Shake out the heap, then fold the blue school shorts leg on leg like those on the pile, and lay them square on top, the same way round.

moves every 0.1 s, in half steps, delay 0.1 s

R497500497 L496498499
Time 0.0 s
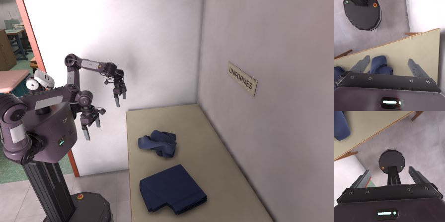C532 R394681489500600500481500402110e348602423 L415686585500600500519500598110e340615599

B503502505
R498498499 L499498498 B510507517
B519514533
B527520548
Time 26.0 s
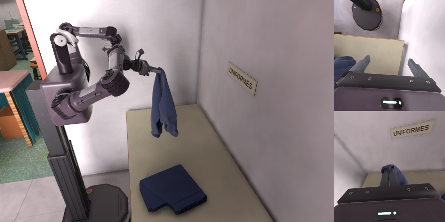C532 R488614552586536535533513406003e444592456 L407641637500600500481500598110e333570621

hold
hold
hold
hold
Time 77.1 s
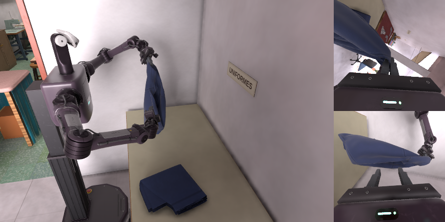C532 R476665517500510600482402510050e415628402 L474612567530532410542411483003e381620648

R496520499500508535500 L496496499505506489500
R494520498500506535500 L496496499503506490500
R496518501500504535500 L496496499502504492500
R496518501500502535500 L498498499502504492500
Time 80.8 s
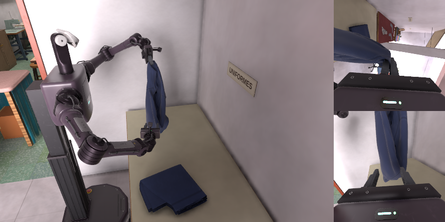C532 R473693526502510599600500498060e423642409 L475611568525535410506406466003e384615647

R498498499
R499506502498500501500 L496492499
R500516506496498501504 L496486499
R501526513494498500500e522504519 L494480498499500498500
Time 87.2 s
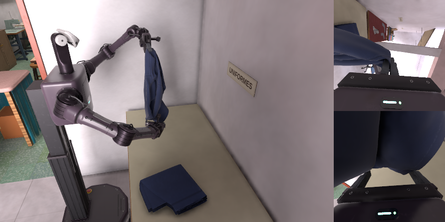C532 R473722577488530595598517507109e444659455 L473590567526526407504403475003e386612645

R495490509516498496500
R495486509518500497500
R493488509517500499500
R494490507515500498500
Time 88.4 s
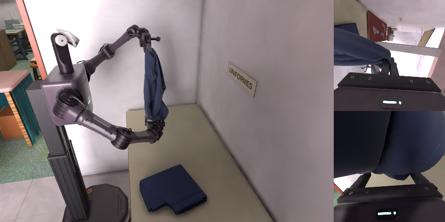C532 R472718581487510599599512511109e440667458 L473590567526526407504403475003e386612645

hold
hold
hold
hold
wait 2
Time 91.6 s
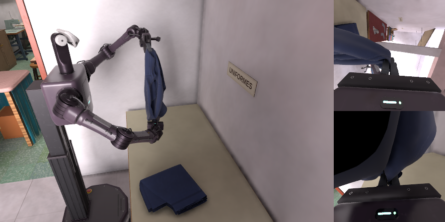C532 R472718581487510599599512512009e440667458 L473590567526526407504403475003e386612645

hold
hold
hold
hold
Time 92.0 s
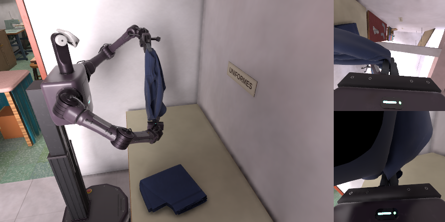C532 R473718581487510599599512512003e440667459 L473590567526526407504403475003e386612645

hold
hold
hold
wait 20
R513490489502498499500 L490500499
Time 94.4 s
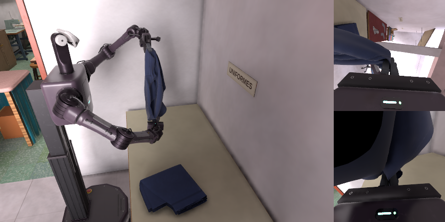C532 R473718581487510599599512512003e440667459 L473590567526526407504403475003e386612645

R531484480505494497500 L482502503
R547476472507492496500 L476504510
R560470465507492496500 L470506512
R566462456510492494500 L467510514
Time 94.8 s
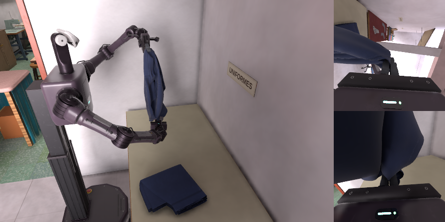C532 R479715577484507598598510516003e441666460 L471591569526526407504403475003e383613647

R565458452512490495500 L467512514499502502500
R556460447512488495500 L471512513
R547456443512490495500 L475512514
R536456437510492494500 L479516515500498500500
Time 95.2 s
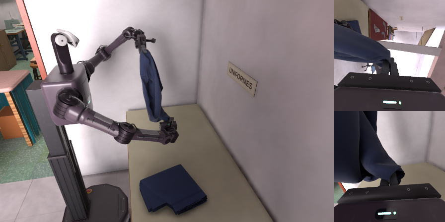C532 R494707567476500597597504524003e442663466 L464594573525526407505403475003e377616649

R525454434507494496500 L484516514501494498500
R520454429505496497500 L486518513501490498500
R517454424 L488520513502488501500
R516452421 L491522516502486501500
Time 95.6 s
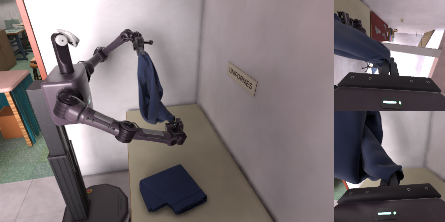C532 R502697551472495596596500528003e445658458 L461599577531526408507403475003e367620652

R516450419 L491524518502486501500
R516452419 L491526516502486501500
R516450419 L493526517502484501500
R513448423 L494526515502484501500
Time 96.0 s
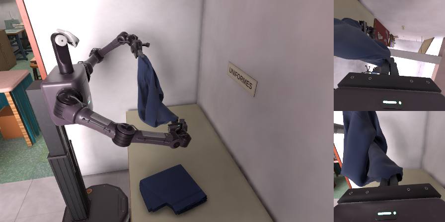C532 R506688536472495596596500528003e445654448 L460604581539528412510404474003e361621652

R512444427 L494528515502486501500
R510442434498500499500 L496526513504488501500
R508440442496502499500 L497524512502490501500
R506440448494504498500 L495524509502494501500
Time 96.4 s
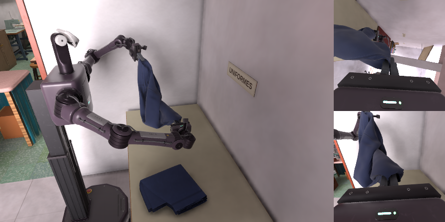C532 R509676520472496596596500528003e443647438 L459610585548530418513405473003e353623652

R504438449490506497500 L495522509
R500434450488508499500 L496522507
R497432451488508499500 L496524507
R495428453488506497500 L496522507
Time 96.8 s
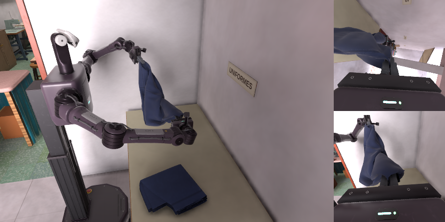C532 R510663509477503597597501523003e440637426 L459616587550531419515405473003e349623652

R492424454488506497500 L498522508
R489424457490508497500 L500522508
R487420459490508497500 L500522508
R484418460488508499500 L498522506
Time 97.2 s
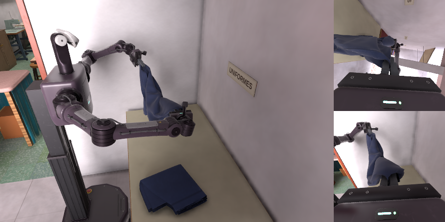C532 R509645498484513598599501516003e431623414 L460622589550530419514405473003e347624652

R483414464488508499500e469442477 L498520506
R480416469488506497500 L501518504
R480422474490506497500 L503518505
R485438481492504498500 L501516502
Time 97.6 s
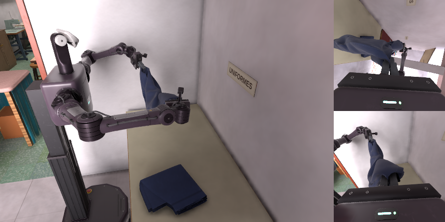C532 R506629491489521597599500511003e425614410 L460626590550530419514405473003e347624652

R487454486494502498500 L501510502
R492474492 L500504500
hold
R496498499500500500500 L496498499
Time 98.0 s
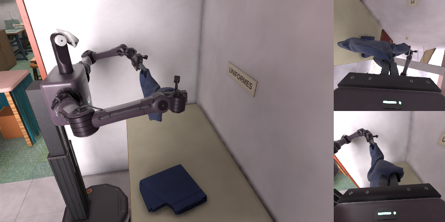C532 R504619488492526596600500508003e422608408 L461629591550530419514405473003e347624652

hold
R496496499
hold
hold
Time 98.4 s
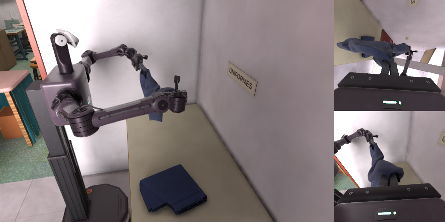C532 R504619488492526596600500508003e421608409 L461629590550531419514405473003e347624652

hold
hold
R494484498 L496514499
R490466497 L497530497499498498500
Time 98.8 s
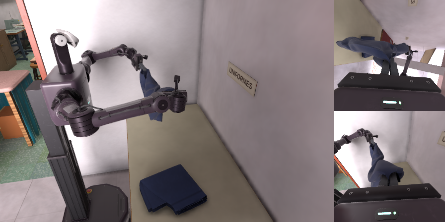C532 R504619489492526596600500508003e422608409 L461629590550531419514405473003e347624652

R485448496 L497546497
R481436495 L497558497
R480430497502502501500 L497564495
R482434497 L499564496
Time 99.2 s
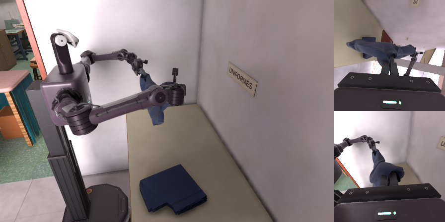C532 R501608488492526596600500508003e420605408 L461639590551529419514404474003e345624652

R487446496 L499552496
R491460495 L499536498
R493478496 L496520499
hold
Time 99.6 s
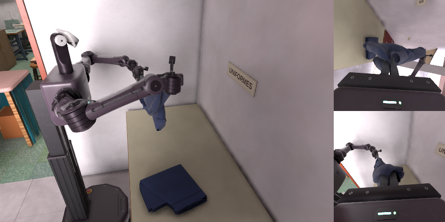C532 R499597488493525596600500507003e419602409 L461651588551529419514404474003e346625652

hold
hold
hold
R497440497 L498440501
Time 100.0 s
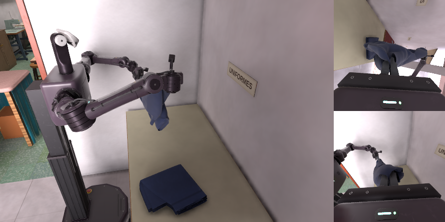C532 R498596488493525596600500507003e419602409 L461652588551529419513404474003e346625652

R497412497 L498412501
R496542499 L495542503
R498670499 L495666503
R503536497 L502532501
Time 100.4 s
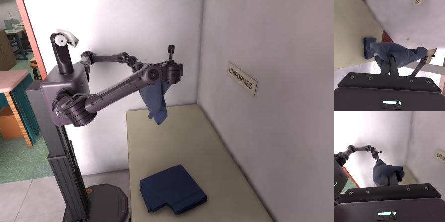C532 R498593488493526596600500508003e419601410 L461648589551530419514405473003e346625652

R501362496 L502362499
R488464499 L491468504
R485636502e487552471 L484634504
R499534498 L498528501
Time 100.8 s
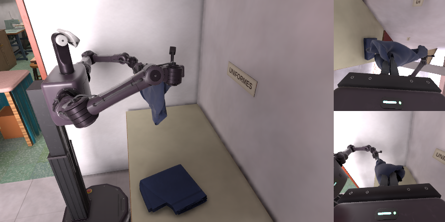C532 R499593488493526596600500508003e420601410 L462649588551531420514405473003e346625652

R505366495 L504362499
R497468497 L495470503
R489648501 L489644503
R497594497 L496586499
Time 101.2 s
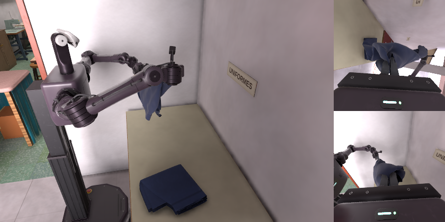C532 R499593488493526596600500508003e419601410 L462649589551531420514405473003e346625652

R503448497 L502442499
R495418496501500498500 L497418503
L489466501
R492496500
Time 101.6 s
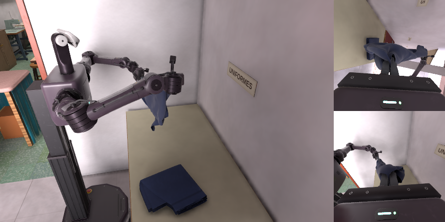C532 R499596487493525597600500507003e419602409 L462652588551530419514405473003e346625652

hold
hold
hold
L496498501
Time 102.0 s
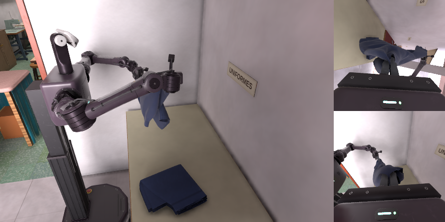C532 R498596488493525596600500507003e419602409 L461652588551529419514404474003e346625652

hold
hold
hold
hold
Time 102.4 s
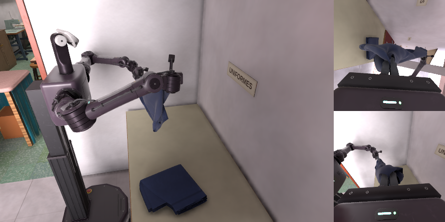C532 R498596488493525596600500507003e419603409 L461651588551529419514404474003e346625652

hold
hold
hold
hold
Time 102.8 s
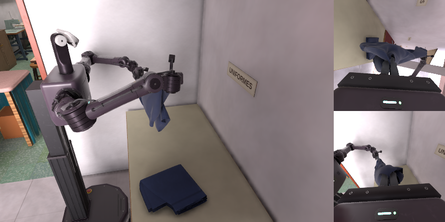C532 R499596488493525596600500507003e419603409 L462652588551529419514404474003e346625652

hold
hold
hold
hold
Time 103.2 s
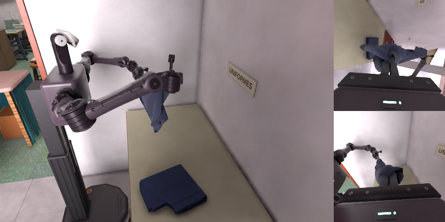C532 R498596488493525596600500507003e419603409 L461651588551529419514404474003e346625652

hold
hold
hold
hold
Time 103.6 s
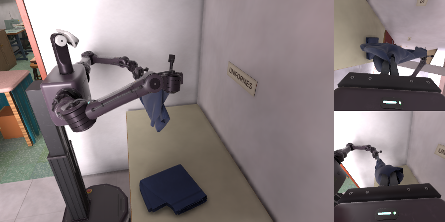C532 R498596488493525596600500507003e419603409 L461651588551529419514404474003e346625652

hold
hold
hold
hold
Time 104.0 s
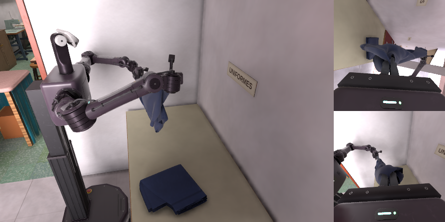C532 R498596488493525596600500507003e419603409 L461651588551529419514404474003e346625652

hold
hold
hold
hold
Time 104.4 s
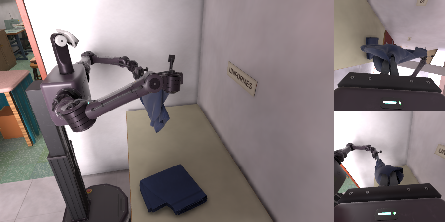C532 R498596488493525596600500507003e419603409 L461651588551529419514404474003e346625652

hold
hold
hold
hold
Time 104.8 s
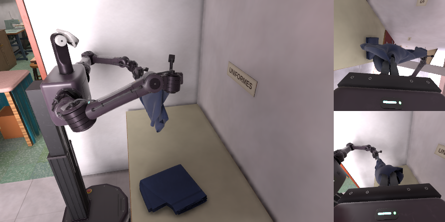C532 R498596488493525596600500507003e419603409 L461651588551529419514404474003e346625652

hold
hold
hold
hold
